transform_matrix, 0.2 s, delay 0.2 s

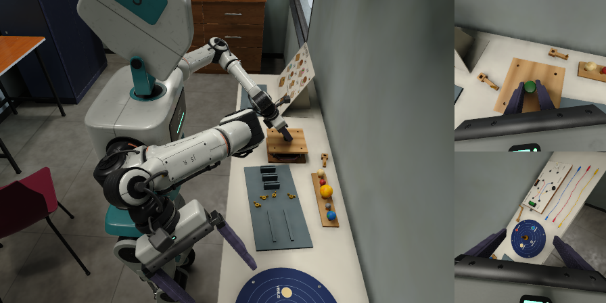R 312 -464 403, 55 -15 -82, -78 -42 -45, 128. L 525 378 92, 49 24 -84, 43 -90 -1, 30. Base. Camera 351 -745 986, -6 74 -67, 100 8 -1
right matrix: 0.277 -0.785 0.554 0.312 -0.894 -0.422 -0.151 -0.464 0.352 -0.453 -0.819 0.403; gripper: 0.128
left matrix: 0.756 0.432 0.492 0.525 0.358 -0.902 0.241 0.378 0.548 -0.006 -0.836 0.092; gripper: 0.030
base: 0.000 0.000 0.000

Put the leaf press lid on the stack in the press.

right matrix: 0.277 -0.785 0.555 0.312 -0.894 -0.422 -0.151 -0.464 0.352 -0.454 -0.818 0.403
left matrix: 0.757 0.432 0.491 0.525 0.358 -0.902 0.241 0.380 0.547 -0.007 -0.837 0.085; gripper: 0.000
